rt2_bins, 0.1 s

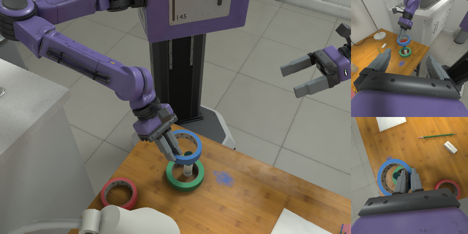R 533 -200 143, 50 32 -80, 53 -85 -1, 14. L 501 113 286, -11 -92 -38, -94 21 -25, 94. Camera 1023 -336 887, -62 18 -76, 28 96 0

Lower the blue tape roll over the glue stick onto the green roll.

0 129 128 128 128 128 128 255 128 128 128 128 128 128 0
